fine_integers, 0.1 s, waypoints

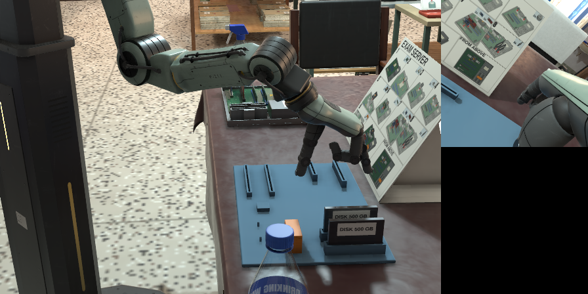R 233 -555 886, 3 -1 -100, 71 -71 2, 79, tips 20 -11 148, 19 122 149, 8 52 90, -13 48 80. Base. Camera -669 -1157 1398, 64 66 -40, 71 -70 -2
23299,-55526,88638,28858,11964,340,7909,1984,-1093,14816,1935,12247,14917,814,5205,8957,-1345,4846,7973,0,0,0

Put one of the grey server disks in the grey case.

19546,-61273,88042,28943,11017,533,7913,1941,-1052,14821,1956,12255,14940,811,5188,8931,-1344,4845,7983,-21,5,4
